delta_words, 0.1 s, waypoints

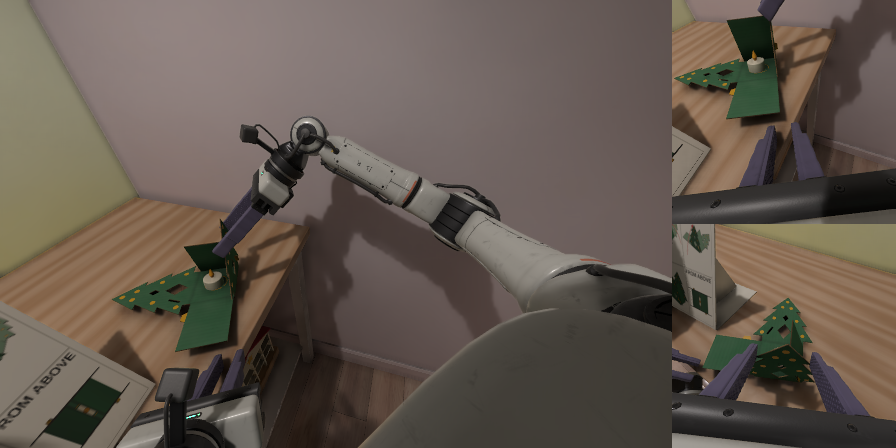R -221 333 378, -68 68 -27, -25 14 96, 78. L -174 430 181, -19 62 76, 97 0 25, 23. Base. Camera 453, 0 62 78, 100 0 0

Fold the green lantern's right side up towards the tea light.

R right 0 tipaway 0 close 5 L left 1 down 2 tipaway 0 B500500500
